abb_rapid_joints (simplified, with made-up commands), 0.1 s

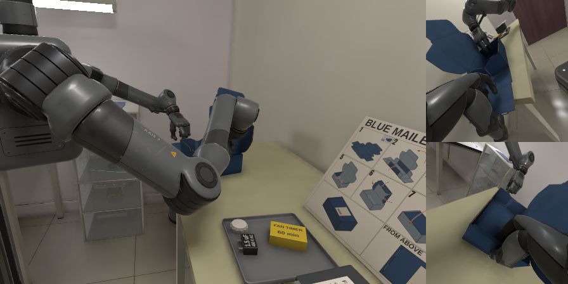R joints 40 28 -34 97 66 -82 -31, 564 -32 48, -1 -7 -100, 15 99 -7, 5, tips 18 34 123, 24 55 124, 6 57 122, -14 42 56. L joints 47 71 -69 62 -38 65 79, 569 328 14, 2 -12 -99, -19 97 -13, 29, tips 17 -15 108, 27 -78 109, 6 -44 75, -13 -41 66. Torso joints 622. Base. Camera 73 -711 407, 52 79 -32, 84 -53 4
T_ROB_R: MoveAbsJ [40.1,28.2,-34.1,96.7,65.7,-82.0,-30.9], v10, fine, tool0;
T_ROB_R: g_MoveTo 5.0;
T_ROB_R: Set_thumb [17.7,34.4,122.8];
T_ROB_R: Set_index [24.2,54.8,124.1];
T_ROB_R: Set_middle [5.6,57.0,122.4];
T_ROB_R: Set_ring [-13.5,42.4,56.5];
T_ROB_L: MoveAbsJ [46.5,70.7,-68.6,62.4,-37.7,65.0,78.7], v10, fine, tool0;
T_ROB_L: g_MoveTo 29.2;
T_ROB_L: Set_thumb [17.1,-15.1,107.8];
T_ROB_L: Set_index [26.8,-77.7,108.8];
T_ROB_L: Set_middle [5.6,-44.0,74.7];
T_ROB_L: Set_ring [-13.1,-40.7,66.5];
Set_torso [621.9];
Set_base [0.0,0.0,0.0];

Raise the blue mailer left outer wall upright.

T_ROB_R: MoveAbsJ [40.0,28.1,-34.4,96.4,65.6,-81.9,-31.1], v30, fine, tool0;
T_ROB_R: g_MoveTo 0.0;
T_ROB_R: Set_thumb [18.4,49.0,117.8];
T_ROB_R: Set_index [23.1,44.7,121.1];
T_ROB_R: Set_middle [5.6,54.8,121.5];
T_ROB_R: Set_ring [-13.3,41.7,56.9];
T_ROB_L: MoveAbsJ [49.4,59.7,-68.8,43.5,-32.9,76.2,69.8], v800, fine, tool0;
T_ROB_L: g_MoveTo 29.4;
T_ROB_L: Set_thumb [17.1,-14.9,107.7];
T_ROB_L: Set_index [26.6,-77.8,108.7];
T_ROB_L: Set_middle [5.6,-43.8,74.2];
T_ROB_L: Set_ring [-13.3,-40.6,66.6];
Set_base [-0.2,0.0,0.0];
